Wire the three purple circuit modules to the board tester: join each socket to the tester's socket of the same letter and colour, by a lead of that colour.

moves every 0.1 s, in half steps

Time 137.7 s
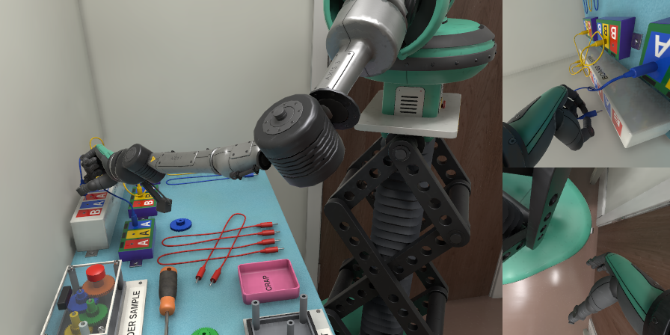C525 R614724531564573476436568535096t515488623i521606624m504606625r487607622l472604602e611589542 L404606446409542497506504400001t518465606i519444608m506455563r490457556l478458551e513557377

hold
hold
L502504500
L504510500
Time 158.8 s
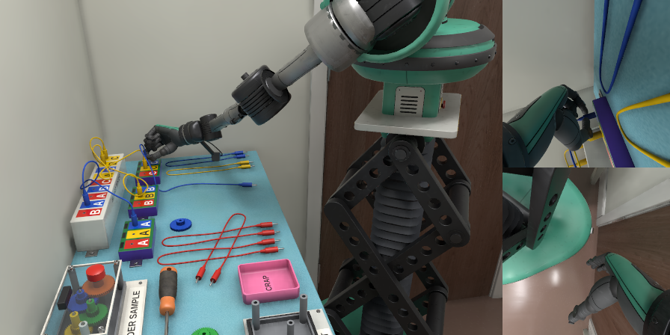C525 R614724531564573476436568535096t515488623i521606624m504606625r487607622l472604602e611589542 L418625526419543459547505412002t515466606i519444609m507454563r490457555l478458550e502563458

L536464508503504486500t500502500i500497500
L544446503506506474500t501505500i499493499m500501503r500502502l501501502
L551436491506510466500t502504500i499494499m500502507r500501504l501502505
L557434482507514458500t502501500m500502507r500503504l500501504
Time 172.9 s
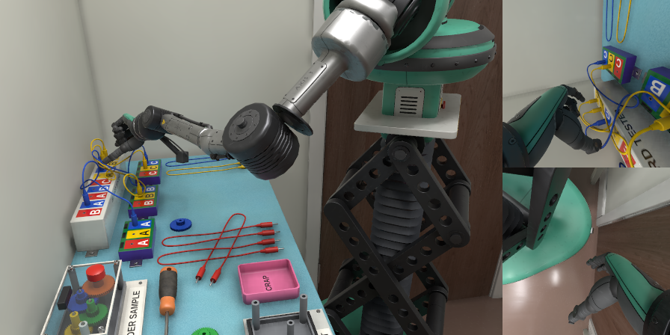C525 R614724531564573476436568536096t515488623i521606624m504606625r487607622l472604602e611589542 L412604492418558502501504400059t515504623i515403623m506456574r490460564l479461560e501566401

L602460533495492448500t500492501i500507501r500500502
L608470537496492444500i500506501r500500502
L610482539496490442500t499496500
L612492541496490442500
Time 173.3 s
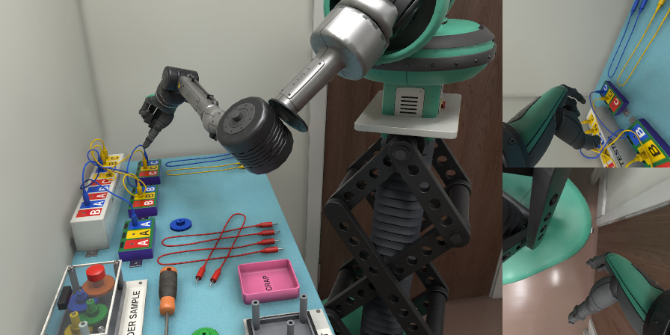C525 R614724531564573476436568536096t515488623i521606624m504606625r487607622l472604602e611589542 L434599499446584495508500400048t514496624i515410624m506456574r490460566l479461560e498565403

L611502543496490444500
L609510543496492444500
L608518541496492442500
L606528541496490442500t501500500
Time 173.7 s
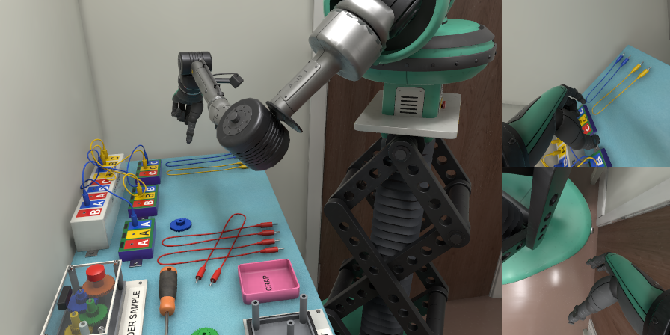C525 R614724531564573476436568535096t515488623i521606624m504606625r487607622l472604602e611589542 L459602508484598491513493401047t514495624i515410624m506456574r490460566l479461560e498568412

L602540541496490444500
L596550538496492446500
L584560534497492448500
L570566527497492452500
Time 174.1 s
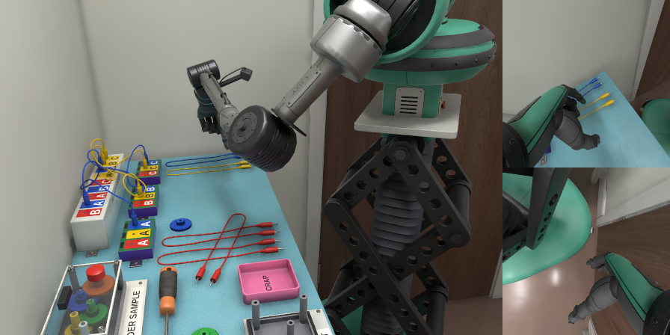C525 R614724531564573476436568535096t515488623i521606624m504606625r487607622l472604602e611589542 L478610515519597488515485402047t515495624i515410624m506456574r490460566l479461560e502574421

L549566517499494460500
L527558512500496470500
L512546507499496482500
L504532502501498490500
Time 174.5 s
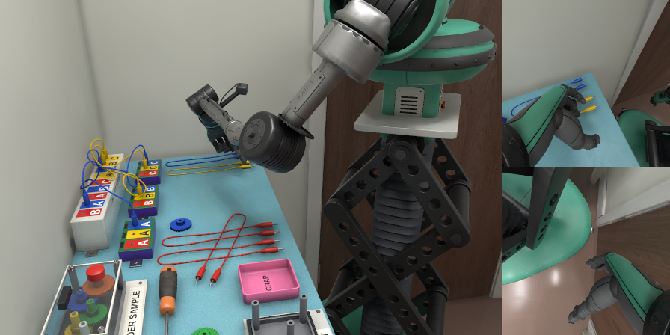C525 R614724531564573476436568535096t515488623i521606624m504606625r487607622l472604602e611589542 L489624519546588488514479403047t515495624i515410624m506456574r490460566l479461560e506577426

L502518500
hold
hold
hold
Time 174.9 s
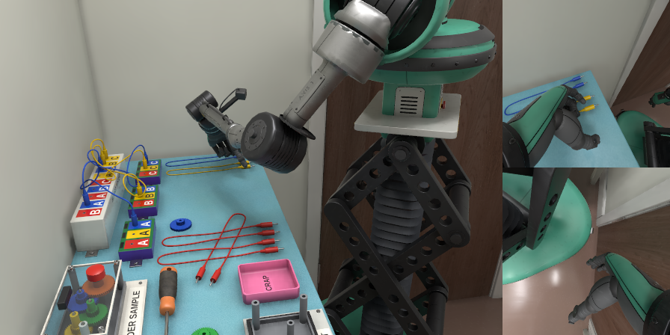C525 R614724531564573476436568535096t515488623i521606624m504606625r487607622l472604602e611589542 L489626519548587489514480403047t515495624i515410624m506456574r490460566l479461560e507578427

hold
L500510500
L500522500
L502524500
L500520500
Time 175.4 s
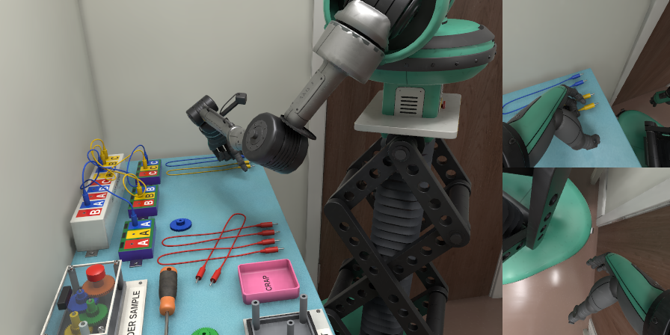C525 R614724531564573476436568535096t515488623i521606624m504606625r487607622l472604602e611589542 L489630519548587488514480403047t515495624i515410624m506456574r490460566l479461560e508578427

L500512496
L501504490500502500500
L503502480i500501500
L504500476498500500500
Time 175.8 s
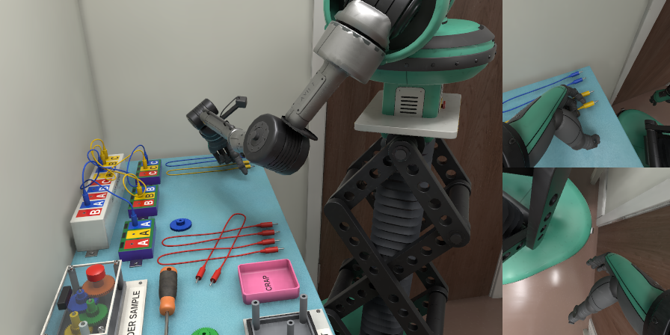C525 R614724531564573476436568535096t515488623i521606624m504606625r487607622l472604602e611589542 L489631518547587488513480403048t515495624i515409624m506456574r490460566l479461560e508578426

L503500482
Li500502500
hold
hold
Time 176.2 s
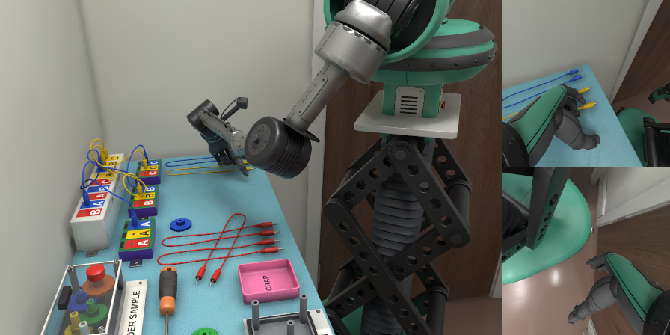C525 R614724530564573476436568535096t515488623i521606624m504606625r487607622l472604602e611589542 L490631515547587488513479403047t515495624i515411624m506456574r490460566l479461560e509579424

hold
L500506506t501498496i500505492
L501512512t500496493
L503512514t500496493i500503492
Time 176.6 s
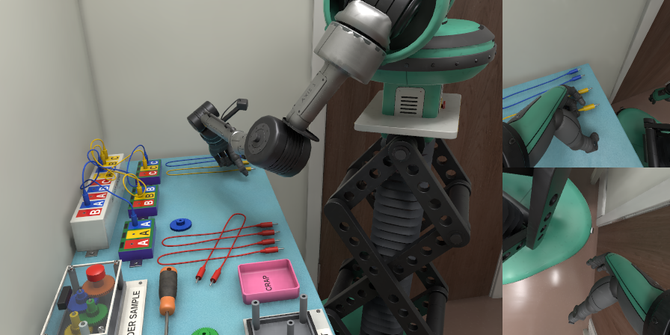C525 R614724530564573476436568535096t515488623i521606624m504606625r487607622l472604602e611589542 L490632516548587488513479403041t515493620i515417618m506456574r490460566l479461560e509579425

L501510512t500495491i500503492
L501510510506500502500t500495491i500504492
L501512508510500503500t501495492i501505494
L502510506512500501500t501495495i501505497
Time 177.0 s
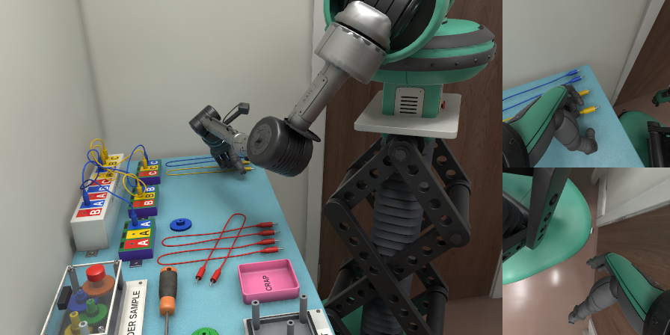C525 R614724531564573476436568535096t515488623i521606624m504606625r487607622l472604602e611589542 L490635519547588491513482402032t516486609i516421608m506456574r490460566l479461560e510579427

L502508506512500501500t501495498i501505500
L499506508512500503500t500496499i500505500
L500506506510500503500t500495499i500505500
L501506508510500501500i501505500
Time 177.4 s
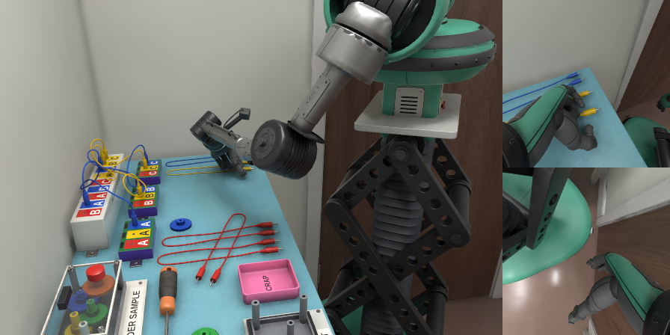C525 R614724531564573476436568535096t515488623i521606624m504606625r487607622l472604602e611589542 L490637520546589498513491401022t516479606i517429608m506456574r490460566l479461560e511581426

L501506508512500501500t501497500i501505500
L499504508512500501500i501505500
L500504504510498503500t500498500i500505500
L500504504506498500500t500496500i500505500
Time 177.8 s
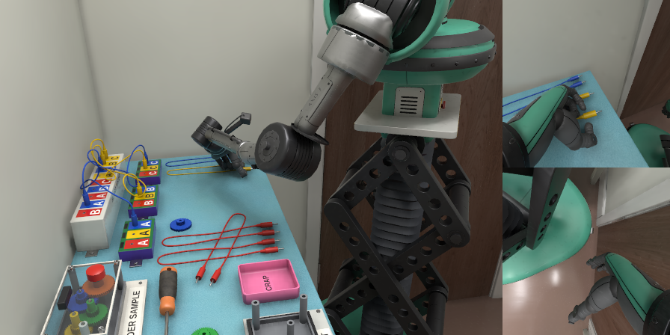C525 R614724531564573476436568535096t515488623i521606624m504606625r487607622l472604602e611589542 L490637522545589506514499401016t517477606i518435608m506456574r490460566l479461560e513582425

L500502500502500500500t500496500i500505500
L500502500t500496500i500505500
Lt500496500i500505500
Lt500496500i500505500
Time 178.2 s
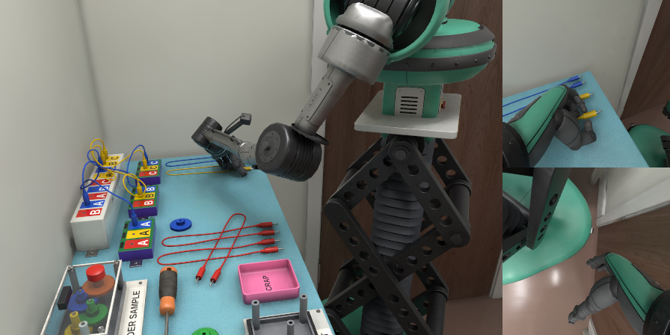C525 R614724531564573476436568535096t515488623i521606624m504606625r487607622l472604602e611589542 L490637522545589506514500401008t518472606i518441608m506456574r490460566l479461560e513582425

Lt500496500i501505500
Lt500496500i501505500
Lt500496500i501505500
Lt500499500i500501499
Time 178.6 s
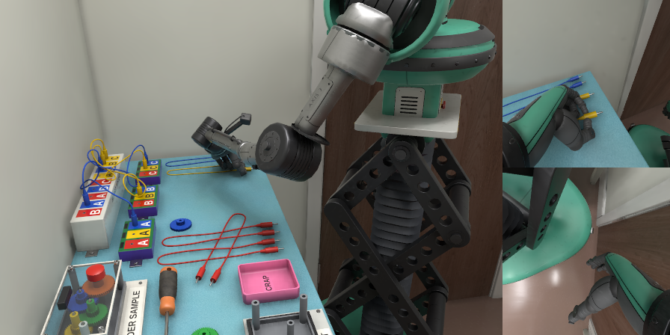C525 R614724530564573476436568535096t515488623i521606624m504606625r487607622l472604602e611589542 L490637522545589506514500401002t518468606i519445608m506456574r490460566l479461560e513582425

Lt500497499i500503498m500500498r500500499l500500499
Lt500495497i501505496m500500497r500500497l500500497
Lt500494497i501506496m500500497l501500497
L500500500t500496497m500500497r500500497
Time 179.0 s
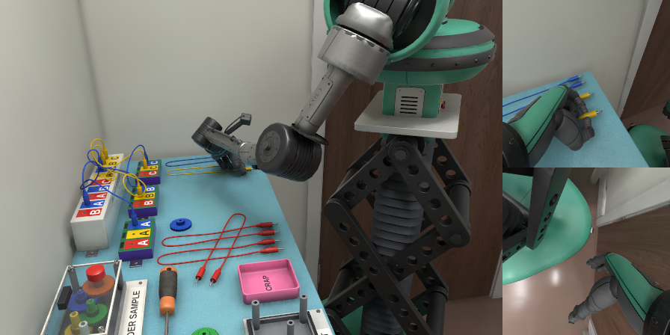C525 R614724530564573476436568535096t515488623i521606624m504606625r487607622l472604602e611589542 L490637522545589506514500401000t518466606i519445607m507456572r490460564l479461557e513582425

L500490500t500497498i501506497m500500497r500500497l501499497
L500476496500500504500t500498499i501505498m500500497
L495456490501500512500t500500499i501503498m500500497r500500497l500500498
L491442479501502520500m500500497r500499497l500500498
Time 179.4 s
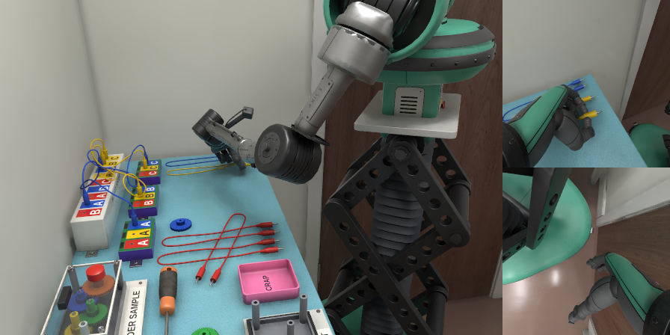C525 R614724531564573476436568535096t515488623i521606624m504606625r487607622l472604602e611589542 L490633522541591506514500401001t518466606i519444608m507456568r490460560l479460554e513581422

L479428459498502530500m500500497r500499498
L468422438497502540500i500504498m500499498l500499499
L455426417499502546500t500498499m500499498r499499499l500499499
L446436402499504548500t500497499i501505498m500499498l500499499
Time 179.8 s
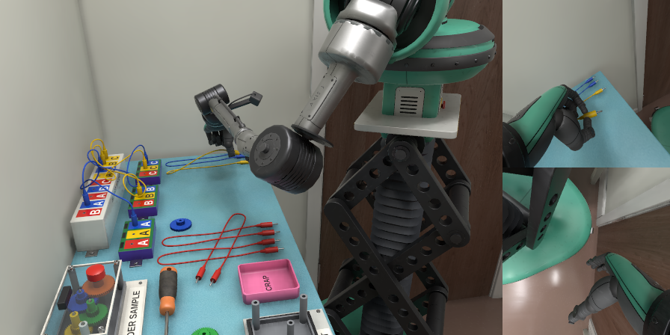C525 R614724531564573476436568535096t515488623i521606624m504606625r487607622l472604602e611589542 L481616507511599505512504401002t518466606i519445608m507455564r490459558l479459552e511577407

L441448394499504550500t500496498i501506497r500499498l500499499
L439458392497504550500i501507496l500499499e517450397
L437468390497502550500r500499499e523440397
L435476388497502550500r500499499
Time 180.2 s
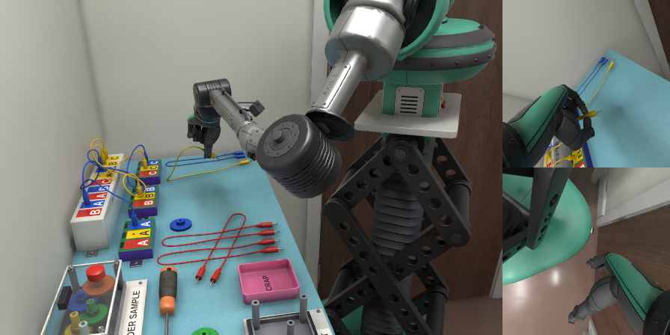C525 R614724530564573476436568535096t515488623i521606624m504606625r487607622l472604602e611589542 L466607484474597504508506400001t518466606i519445608m507455563r490458556l478458551e514566385

L433484387499502552500
L431488387499504552500
L429494387497504552500
L429500389497502550500
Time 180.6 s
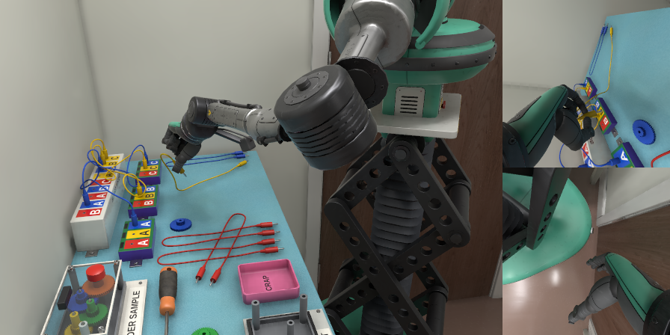C525 R614724530564573476436568535096t515488623i521606624m504606625r487607622l472604602e611589542 L452605463444583504504507400001t518466606i519445608m507455563r490457556l478458551e519546366

L427510393499502550500
L427520395499502550500
L432534403497502548500
L443546420497500542500
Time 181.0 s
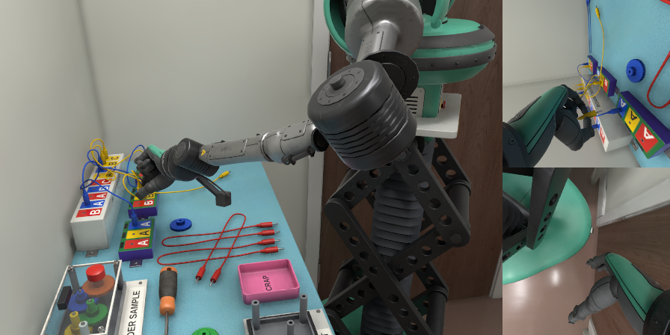C525 R614724530564573476436568536096t515488623i521606624m504606625r487607622l472604602e611589542 L435608439417555505498506400001t518466606i519445608m507455563r490457556l478458551e528544361

L461552451498500532500
L479552479499500522500t499499499i501505498m500500499
L492540493499500512500t499501499i501503498m500501500
L498526500m500501501r500500501l501501501
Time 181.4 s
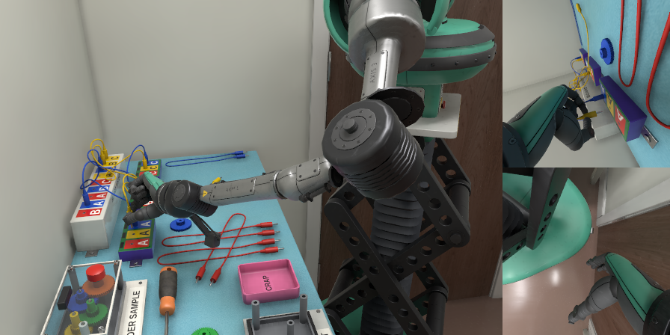C525 R614724531564573476436568535096t515488623i521606624m504606625r487607622l472604602e611589542 L431617434410543505497505400002t518467606i519445608m507455563r490457556l478458551e534556366

L500512500500500502500t500500499m500501502r500500502
Li500502499m500500502
hold
Lt500498499i500503499m500500501r500501501l500500501
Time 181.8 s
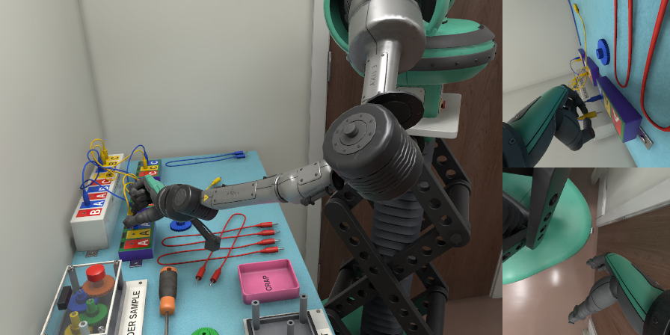C525 R614724531564573476436568535096t515488623i521606624m504606625r487607622l472604602e611589542 L431618434410543505497505400002t518468606i519445607m507456565r490458558l479459552e534558367

hold
hold
hold
L502506504
L502510506
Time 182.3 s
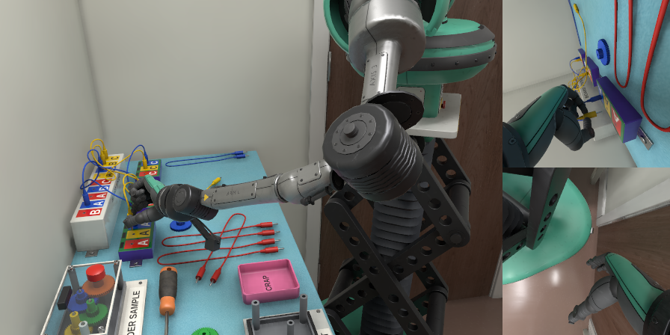C525 R614724531564573476436568535096t515488623i521606624m504606625r487607622l472604602e611589542 L431619435410543505497505400002t518467606i519445608m507456565r490458559l478459553e534558367

L502510504
L500508502
L500510500
L500512500
